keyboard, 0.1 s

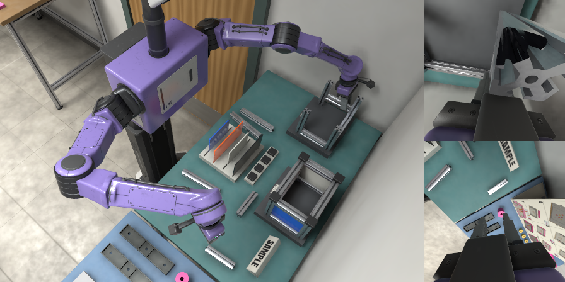R -2 941 287, 1 100 0, 54 0 -84, 38. L 599 1137 916, 21 96 -17, 62 0 78, 24. Base. Camera 1239, 1 84 54, 100 -1 0

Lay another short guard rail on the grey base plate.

L> d1 f12 x24
